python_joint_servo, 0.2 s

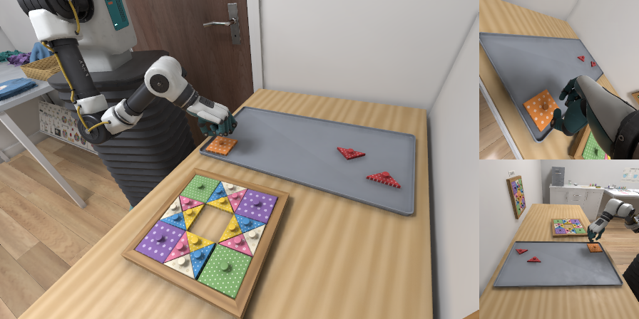R joints 6 16 125 19 -87 1, 444 -264 54, 0 0 -100, 99 16 0, 10, tips 17 29 107, 17 65 108, 6 43 74, -10 40 66, -21 39 59. Torso joints 291. Base. Camera 639 -799 440, -20 73 -65, 98 17 -11
arm.servo_j([0.098, 0.285, 2.177, 0.324, -1.518, 0.025])
arm.gripper.move(0.010)
arm.move_thumb(0.017, 0.029, 0.107)
arm.move_index(0.017, 0.065, 0.108)
arm.move_middle(0.006, 0.043, 0.074)
arm.move_ring(-0.010, 0.040, 0.066)
arm.move_little(-0.021, 0.039, 0.059)
torso.move(0.291)
base.move(0.000, 0.000, 0.000)

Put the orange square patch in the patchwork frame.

arm.servo_j([0.075, 0.219, 2.152, 0.277, -1.484, -0.027])
arm.move_thumb(0.017, 0.028, 0.107)
arm.move_index(0.017, 0.064, 0.108)
arm.move_ring(-0.010, 0.041, 0.066)
arm.move_little(-0.021, 0.039, 0.060)
